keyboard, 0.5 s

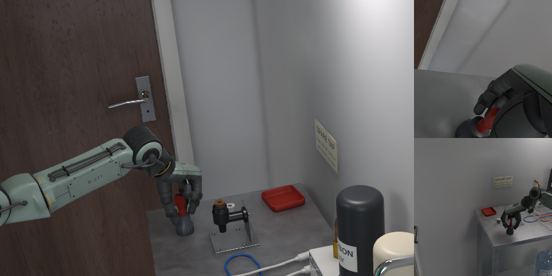R -158 765 1382, 0 100 0, 51 0 86, 34, tips 19 29 149, 31 81 150, 8 83 150, -14 52 68. Camera 821, -5 39 92, 99 12 0

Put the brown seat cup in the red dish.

> r66 q11 z14 thumb 0 -4 0 index 0 4 0 middle 0 3 0 ring 0 -3 10
